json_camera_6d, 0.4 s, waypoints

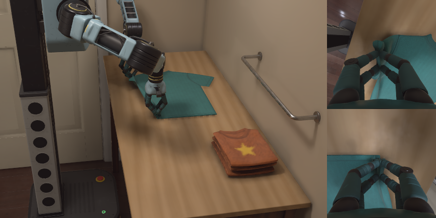R -35 -2 1775, -3 86 52, -98 7 -18, 0, tips 19 -10 130, 19 6 131, -19 3 130, -19 -13 130. L -155 -172 1992, -11 78 61, 80 -29 52, 0, tips 18 2 130, 19 -13 130, -19 -11 130, -19 4 130. Base. Camera 1732, 3 -86 -52
{"right": {"position": [-0.035, -0.002, 1.775], "rotation": [0.189, 0.512, -0.838, -0.982, 0.072, -0.177], "gripper": 0.000, "thumb": [0.019, -0.010, 0.130], "index": [0.019, 0.006, 0.131], "middle": [-0.019, 0.003, 0.130], "ring": [-0.019, -0.013, 0.130]}, "left": {"position": [-0.155, -0.172, 1.992], "rotation": [-0.587, -0.548, 0.596, 0.802, -0.292, 0.521], "gripper": 0.000, "thumb": [0.018, 0.002, 0.130], "index": [0.019, -0.013, 0.130], "middle": [-0.019, -0.011, 0.130], "ring": [-0.019, 0.004, 0.130]}, "base": [0.000, 0.000, 0.000]}

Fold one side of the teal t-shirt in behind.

{"right": {"position": [-0.028, -0.004, 1.774], "rotation": [0.180, 0.512, -0.840, -0.983, 0.067, -0.170], "gripper": 0.000, "thumb": [0.019, 0.015, 0.116], "index": [0.019, -0.029, 0.104], "middle": [-0.019, -0.030, 0.105], "ring": [-0.019, 0.020, 0.109]}, "left": {"position": [-0.120, -0.191, 1.993], "rotation": [-0.397, -0.766, 0.505, 0.898, -0.208, 0.389], "gripper": 0.000, "thumb": [0.019, -0.021, 0.115], "index": [0.019, 0.022, 0.109], "middle": [-0.019, 0.021, 0.109], "ring": [-0.019, -0.027, 0.106]}, "base": [0.000, 0.000, 0.000]}
